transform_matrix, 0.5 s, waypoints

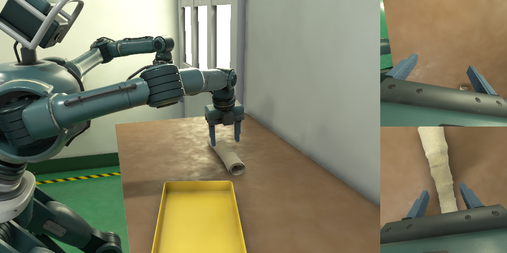R 572 -9 870, 10 21 -97, 100 0 10, 67. L 427 293 937, 0 0 -100, 100 0 0, 110. Base. Camera 259 -1034 1266, 18 93 -31, 98 -20 -2
right matrix: -0.021 0.995 0.096 0.572 0.979 0.001 0.205 -0.009 0.204 0.098 -0.974 0.870; gripper: 0.067
left matrix: -0.005 1.000 -0.004 0.427 1.000 0.005 0.004 0.293 0.004 -0.004 -1.000 0.937; gripper: 0.110
base: 0.000 0.000 0.000

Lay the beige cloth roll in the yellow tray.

right matrix: -0.020 0.995 0.096 0.577 0.979 -0.001 0.205 -0.002 0.204 0.098 -0.974 0.822; gripper: 0.066
